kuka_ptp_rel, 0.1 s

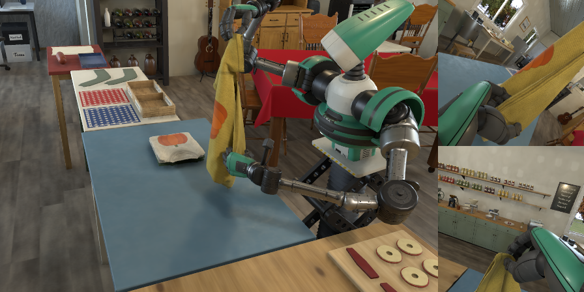R joints 106 39 -40 109 64 -88 64, 487 -77 1364, 42 47 -77, 88 -1 47, 0, tips 18 44 121, 21 59 125, 4 57 125, -13 52 122, -28 55 109. L joints 56 49 -57 98 139 -43 7, 474 6 1005, -50 -85 -17, -86 50 0, 28, tips 15 -25 124, 21 -68 125, 4 -68 125, -12 -69 122, -28 -71 109. Torso joints 234. Base. Camera 989 1004 1596, -36 -81 -46, -92 38 4

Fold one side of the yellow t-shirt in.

L: PTP_REL {A1 0.31, A2 0.39, A3 0.03, A4 -0.43, A5 0.66, A6 -0.64, A7 -0.36}
L: GRIP(28.4)
